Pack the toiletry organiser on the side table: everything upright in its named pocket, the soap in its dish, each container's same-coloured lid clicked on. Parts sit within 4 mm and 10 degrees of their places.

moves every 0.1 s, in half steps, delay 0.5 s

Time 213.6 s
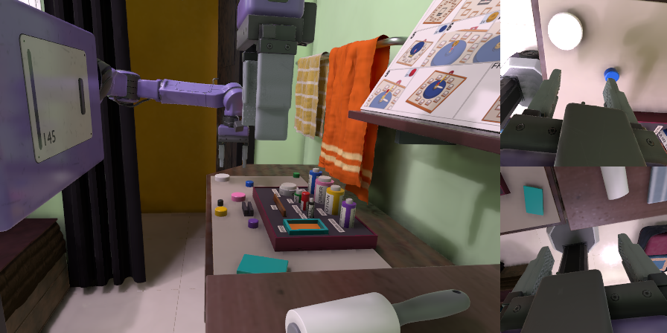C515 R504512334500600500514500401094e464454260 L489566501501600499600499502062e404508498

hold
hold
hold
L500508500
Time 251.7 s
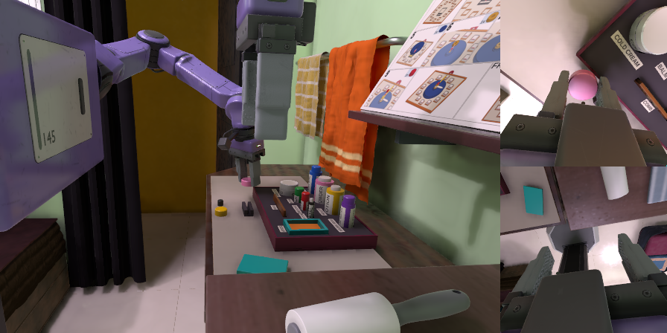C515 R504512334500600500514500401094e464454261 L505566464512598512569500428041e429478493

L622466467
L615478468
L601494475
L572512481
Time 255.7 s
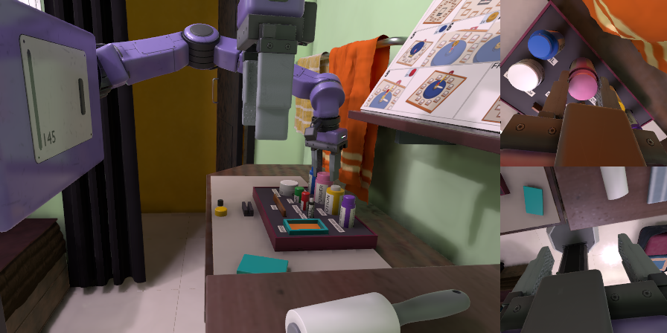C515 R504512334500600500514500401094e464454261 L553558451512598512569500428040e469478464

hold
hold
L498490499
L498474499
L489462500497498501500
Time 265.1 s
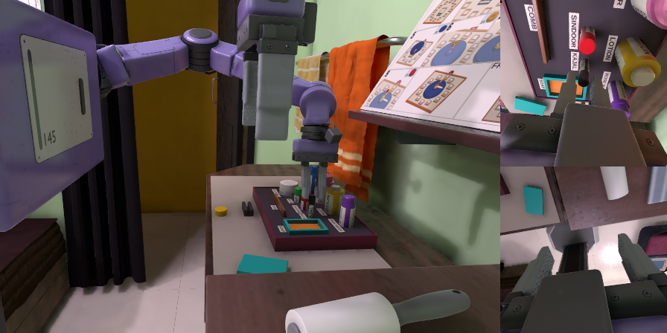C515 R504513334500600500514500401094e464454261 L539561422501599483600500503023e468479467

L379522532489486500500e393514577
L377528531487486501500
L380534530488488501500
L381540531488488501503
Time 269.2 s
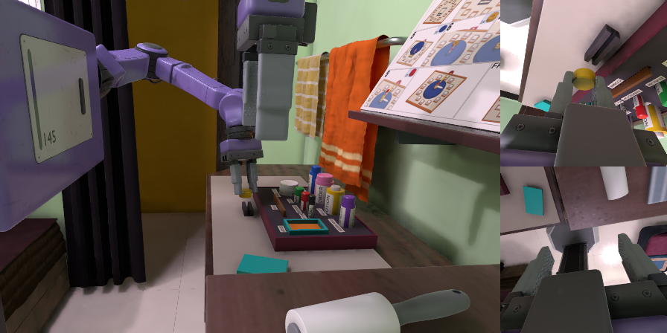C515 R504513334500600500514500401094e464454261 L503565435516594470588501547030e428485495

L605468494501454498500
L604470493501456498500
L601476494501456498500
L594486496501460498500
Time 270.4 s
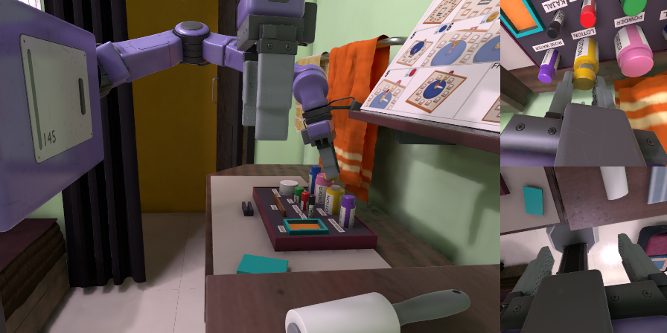C515 R504513334500600500514500401094e464454261 L554551432532594489532500595030e463475471

L497512501
L497518501
L500522500
L500528500
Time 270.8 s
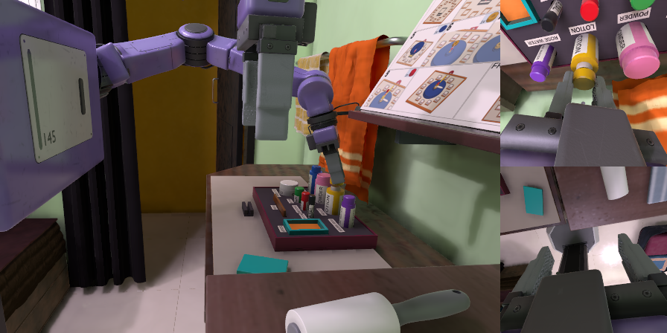C515 R504512334500600500514500401094e464454261 L556554432533594490528500596030e465477469

L499534502
L498538504
L498548504499500502500
L498550504
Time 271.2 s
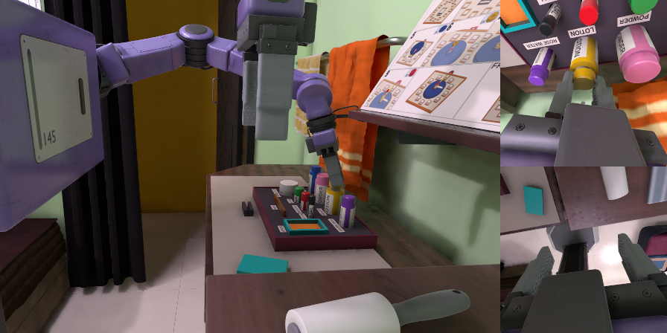C515 R504513334500600500514500401094e464454261 L556556432533594490528500596030e465477469

L500546504
L498534504
L499518502
L500506500
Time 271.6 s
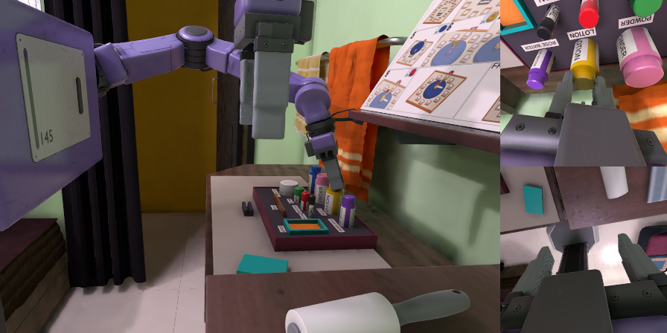C515 R503512334501600500514500401094e464454261 L556558432535593490528499596030e465479469

L500498500
L498496499
hold
hold
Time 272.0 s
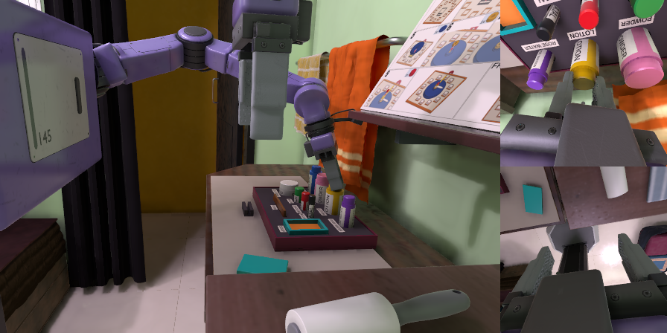C515 R503512334501600500514500401094e464454260 L556558432535593490528500596030e465479470

hold
hold
hold
L499502502
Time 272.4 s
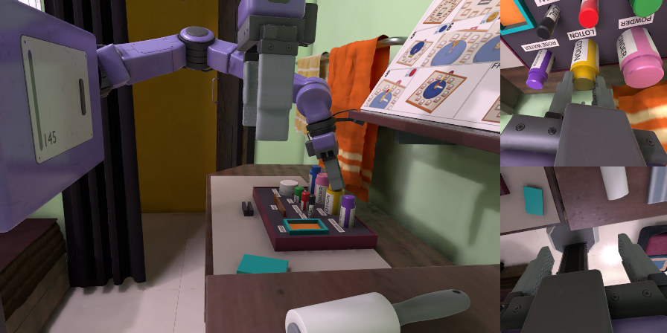C515 R504513334500600500514500401094e464454261 L556558432533594490528500596030e465478470

L499506502500500500510
L497506501500500500508
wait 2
L501498498
L501486498
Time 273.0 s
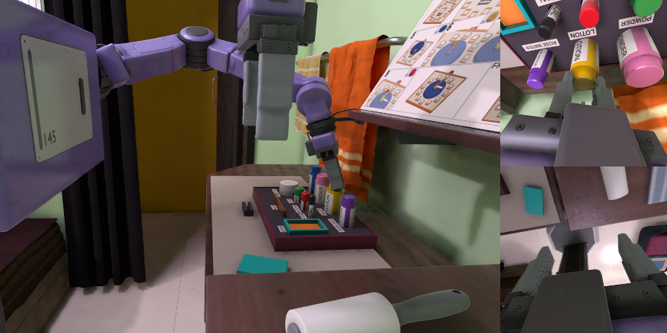C515 R504512334500600500514500401094e464454261 L556557432533594490528500596030e465478470

L497472501502500501500
L479462502501500503500
L456462500502498505500
L423474490501498507500
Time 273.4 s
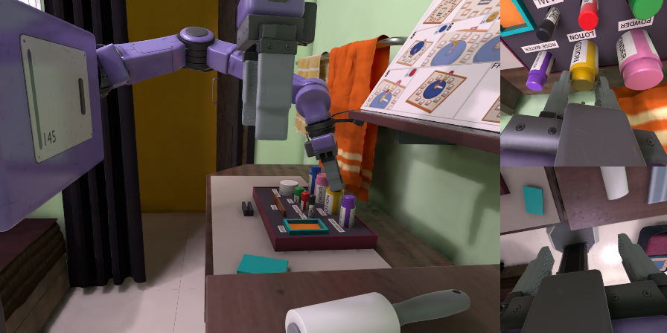C515 R504512334500600500514500401094e464454261 L556558432534594490528500596038e465479470

L401488476504498511514
L391502454504498515500
L393514435505498518514e486466492
L404522416505496518500
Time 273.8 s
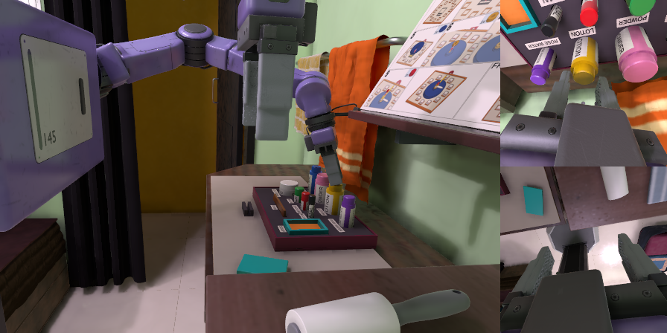C515 R504513334500600500514500401094e464454261 L554554432533594490528500596038e464477470

L413528405505496518504
L426530395505496518500
L435532390503498519500
L445534388503498519500
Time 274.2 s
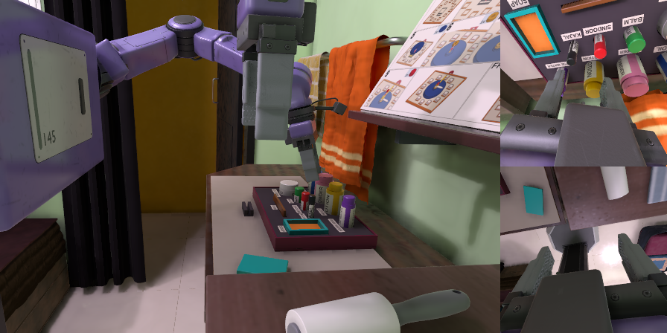C515 R504512334500600500514500401094e464454261 L538552427527596493527500596064e458471474

L451534384503498517500
L455538384503496517500
L457542385504496515500
L461548391502498514500
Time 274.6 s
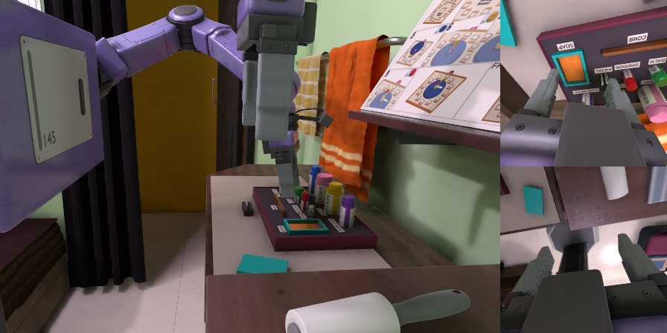C515 R504512334500600500514500401094e464454261 L524556411518598496525499597068e460467468

L464552403501498513500
L474552431500498509500
L481546459
L490530483499500502500
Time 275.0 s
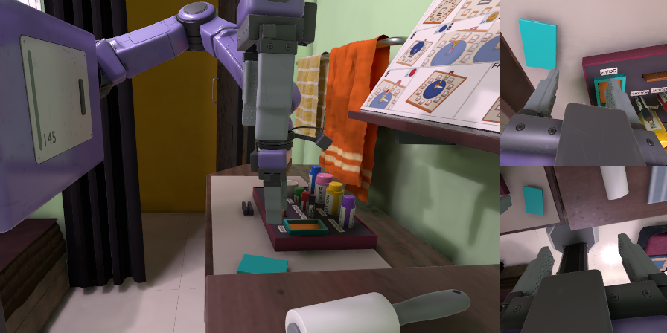C515 R504512334500600500514500401094e464454261 L516562391507600499523499597068e469468455

L496516494
hold
hold
hold
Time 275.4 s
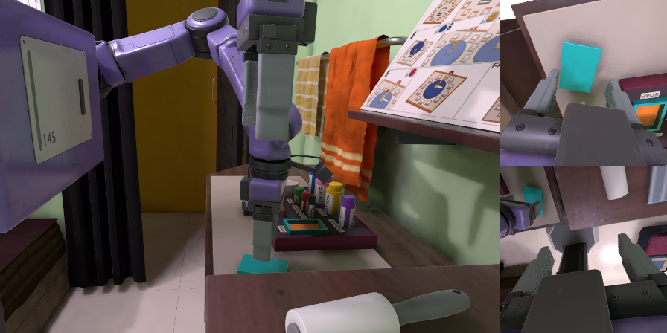C515 R504513334500600500514500401094e464454261 L510571376500600500522500598068e477473441

L501508503
L501516503
L501522503
L502522501
L502518501
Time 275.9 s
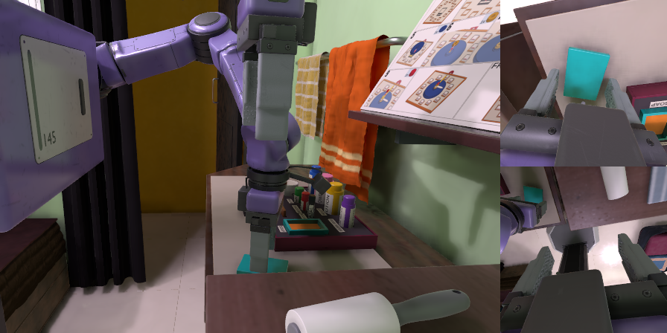C515 R504513334500600500514500401094e464454261 L509574374499600500522500598068e478476439

L500516500
hold
hold
hold
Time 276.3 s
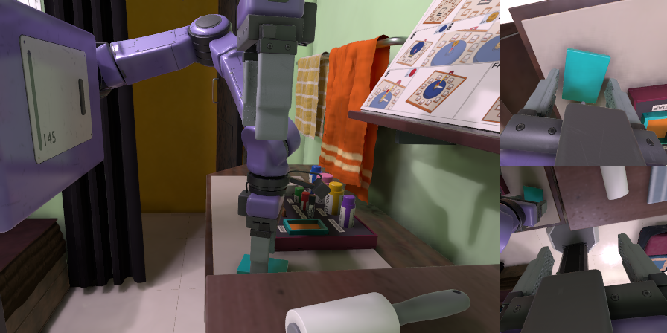C515 R504513334500600500514500401094e464454261 L510577374499600500522500598068e479477439

L500500500501500498460
L500500500500500500460
L500500500500500500460
L499500502500500500490
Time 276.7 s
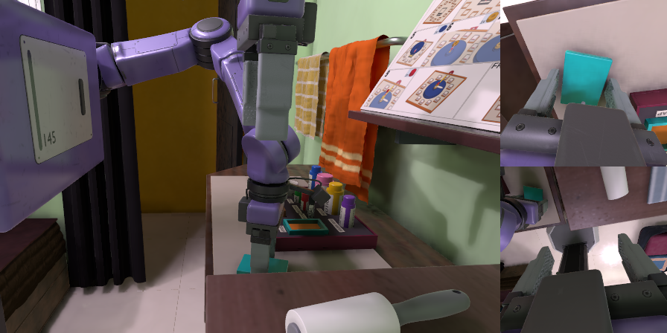C515 R504513334500600500514500401094e464454261 L510579374499600500522500598068e480479438

L499496502500500500490
L501480503500500500490
L504462506500498500500e490474507
L517440521500494500500e483462519
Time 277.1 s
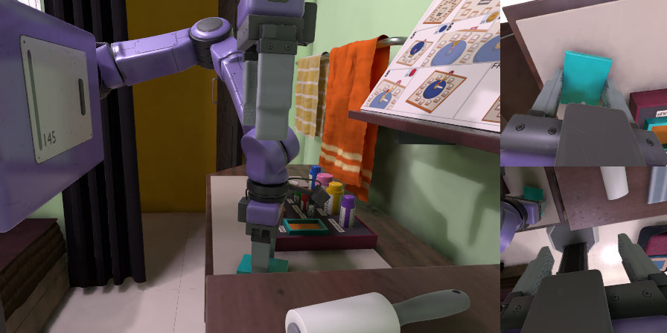C515 R504513334500600500514500401094e464454261 L510579374500600500522500598056e480479438

L530430542500488500500
L551432568500480500500
L565446590500472500500
L578462605500468500500
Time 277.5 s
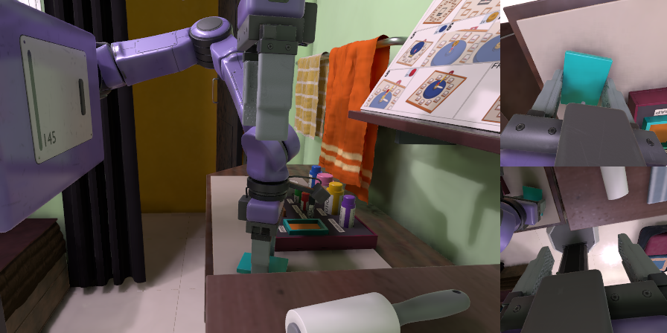C515 R504513334500600500514500401094e464454261 L510578375500600500522500598056e479478439

L578476609500466500500
L575494601502468501500
L564510587502472501500
L545528561502482501500
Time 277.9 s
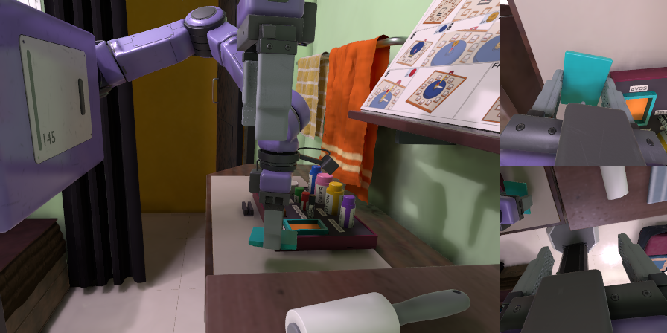C515 R504513334500600500514500401094e464454261 L514568380500600500516500599056e476472444

L528536536501490498500
L512530516501496498500
hold
hold
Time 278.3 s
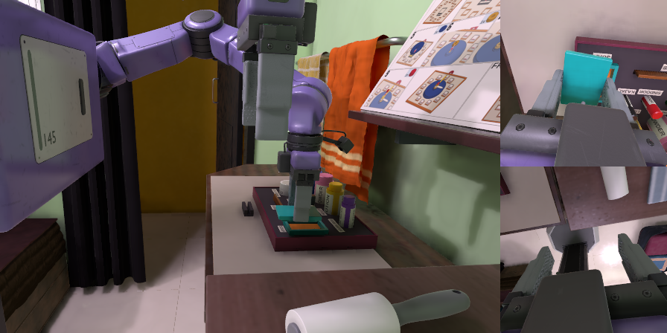C515 R504513334500600500514500401094e464454261 L527563398500600500496500600056e473472452

hold
hold
hold
L501502498500498500500
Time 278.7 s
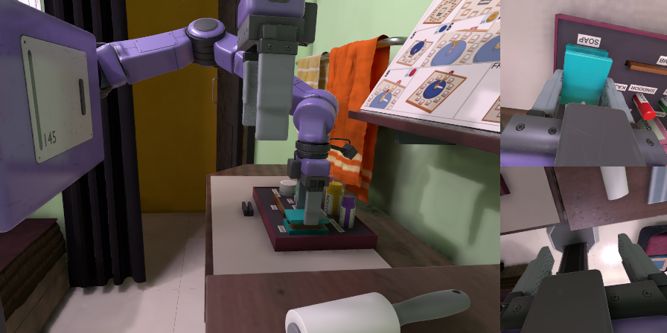C515 R504513334500600500514500401094e464454261 L533568407500600500488500599056e474476454

L502506496
L501510498
L501514498
L499522502
L499528502
L498538504
L498546505
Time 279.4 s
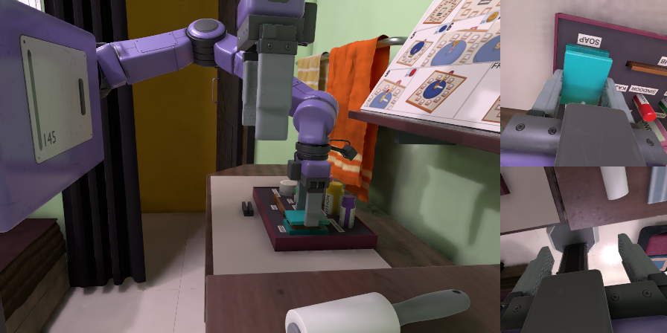C515 R504513334500600500514500401094e464454261 L534569407500600500487500599056e474477453

L498546505
hold
L498532504
L497518503
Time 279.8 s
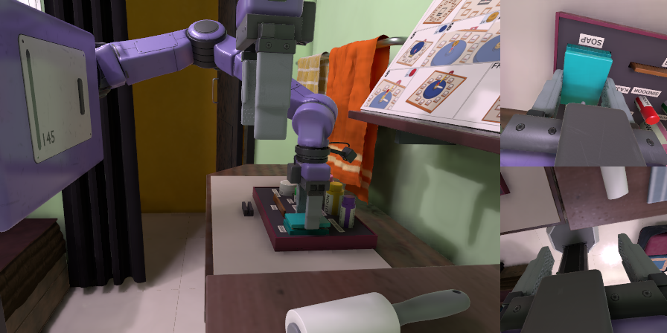C515 R504512334500600500514500401094e464454261 L534570406501600500487500599056e475478453

L497508501
L497500501
L496500500
hold
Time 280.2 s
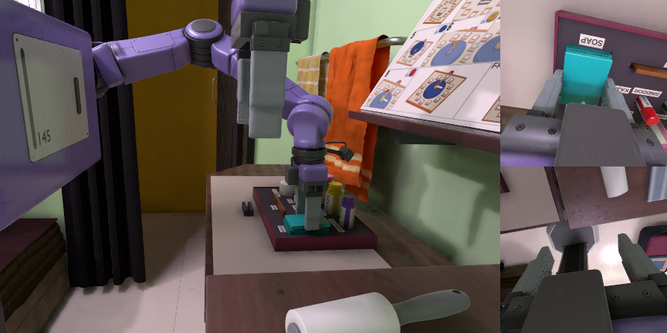C515 R503512334501600500514500401094e464454261 L534570406506600501486500599056e475478454

hold
hold
hold
L502504501
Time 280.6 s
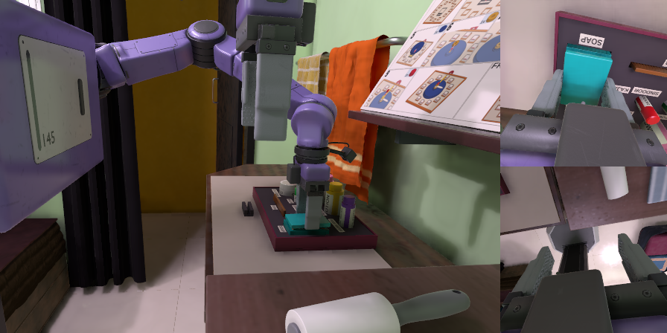C515 R504513334500600500514500401094e464454261 L534570406502600500487500599056e475478454

L502508501
L501518503
L501526503
L502536505
L501548507
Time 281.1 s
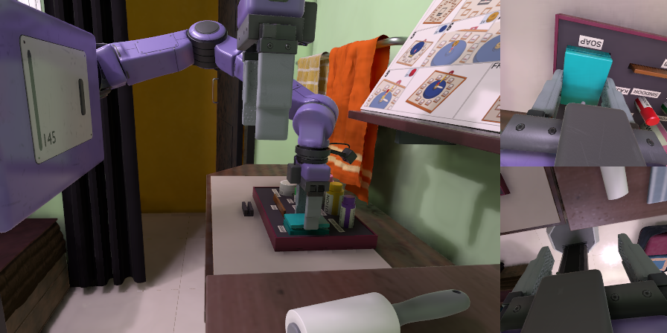C515 R504512334500600500514500401094e464454261 L533570406500600500487500599056e475478453

L501550507
hold
L502532505
L501514503
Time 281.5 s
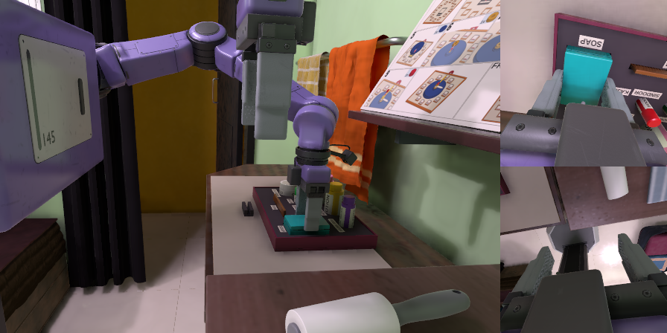C515 R504512334500600500514500401094e464454261 L534571406500600500487500599056e475479453

L501502503
L501492503
hold
L502490501
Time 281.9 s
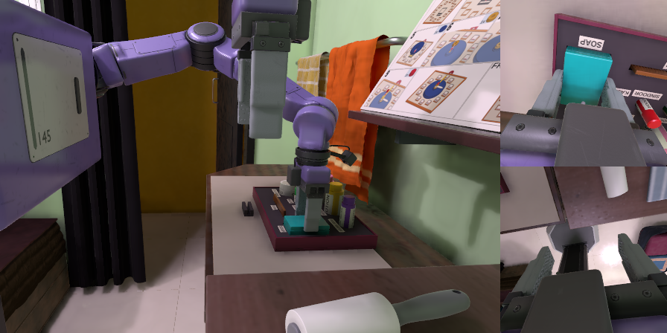C515 R503512334501600500514500401094e464454261 L534571406500600500487500599056e476480453

hold
hold
hold
hold
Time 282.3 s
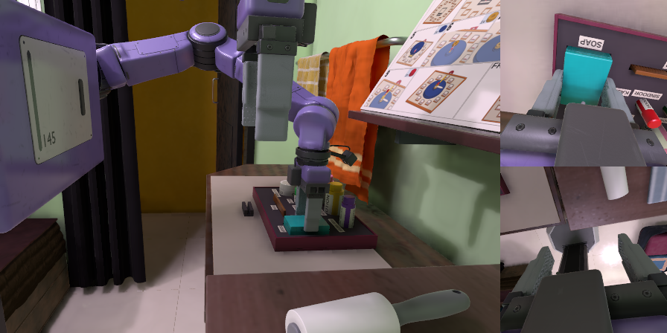C515 R504513334500600500514500401094e464454261 L534571407499600500487500599056e475479453

L500504500
L500508500501502498510
L502508501501502498508
hold
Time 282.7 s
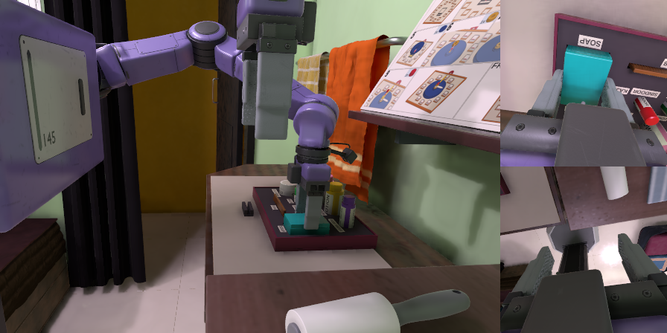C515 R504512334500600500514500401094e464454261 L534570407499600500487500599056e475478453

hold
L498498499
L498484499
L496466500e489476504
L484438502e479458513
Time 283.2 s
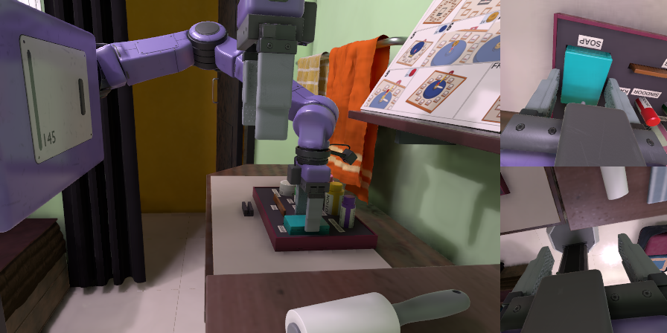C515 R504512334500600500514500401094e464454261 L534571407500600501487499599064e475479453

L469416506e466444522
L455398508e453436532
L444392508e445434535
L437392509499500502500e440436537
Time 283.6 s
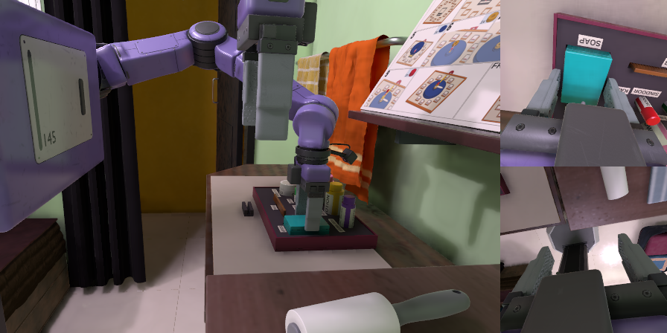C515 R504512334500600500514500401094e464454261 L534570407500600501488499599064e475478453

L437396509
L441410509
L448430508
L460462506
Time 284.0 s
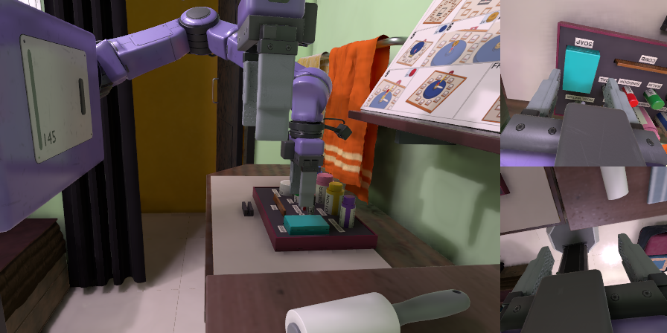C515 R504513334500600500514500401094e464454261 L529555408501600501488500599064e470470457

L474488504
hold
L496504500
hold
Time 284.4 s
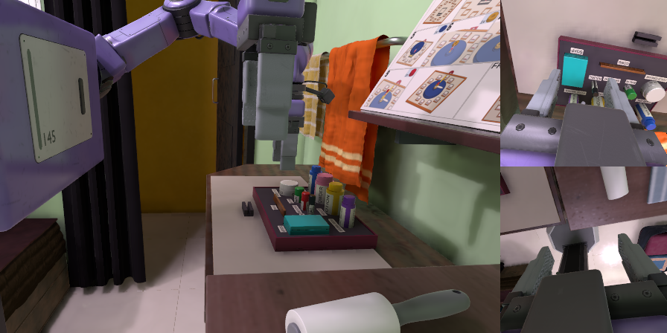C515 R504512334500600500514500401094e464454261 L518538409501600500488500599064e460460463

hold
hold
hold
hold
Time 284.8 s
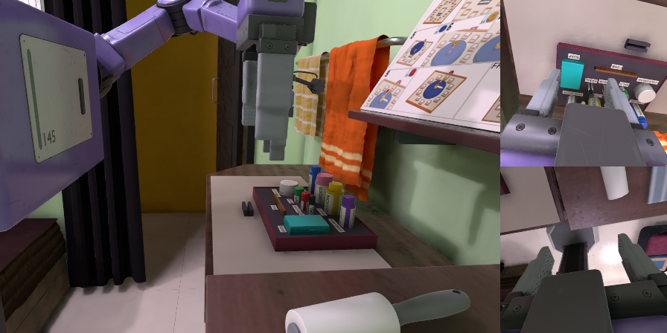C515 R504512334500600500514500401094e464454261 L514536410500600500488500599064e456457465

hold
hold
hold
hold
